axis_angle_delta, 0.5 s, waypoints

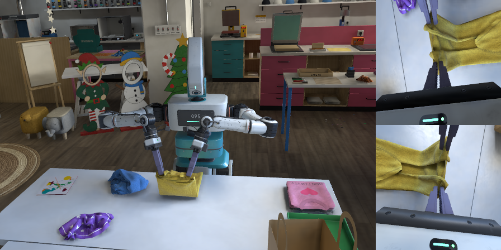R 484 -124 928, 33 28 -90, 94 0 35, 7. L 485 13 927, 34 -29 -90, -94 0 -35, 6. Base. Camera 1919 276 1725, -92 -17 -35, -16 99 -4

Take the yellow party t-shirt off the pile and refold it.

right position: -7.0 0.0 1.8; rotation: 0.02 -1.00 0.04 6.3; gripper: 0.4
left position: -6.9 0.0 1.9; rotation: 0.00 -1.00 -0.05 6.1; gripper: 0.7
base: 0.0 0.0 0.0
